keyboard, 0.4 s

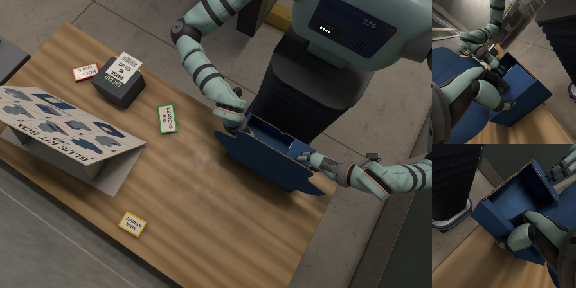R 101 855 291, -25 96 15, 81 29 -51, 4, tips 13 32 103, 18 49 104, 3 50 104. L 289 787 189, -16 98 9, 85 19 -48, 25, tips 13 -21 105, 18 -58 105, 3 -58 105. Base. Camera 1732, 4 95 30, 100 -4 0

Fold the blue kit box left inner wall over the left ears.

R> x4 L> a2 f17 s6 k5 e1 l8
